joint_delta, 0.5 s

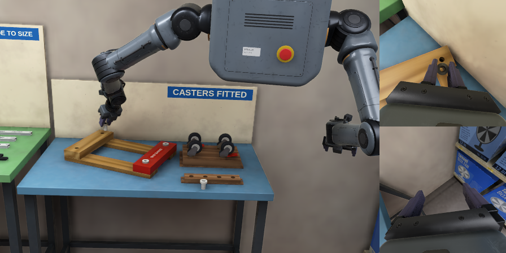R joints -45 14 -3 124 24 -33 -168, 315 -357 159, 70 -28 -65, -34 -94 4, 94. L joints 6 60 -24 66 -22 -32 -84, 474 694 118, 43 44 -79, 72 -70 0, 28. Torso joints 606. Base. Camera -1250 47 761, 93 13 -34, 15 -99 5

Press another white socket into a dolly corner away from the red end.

L604443463348511553417472 B500500500
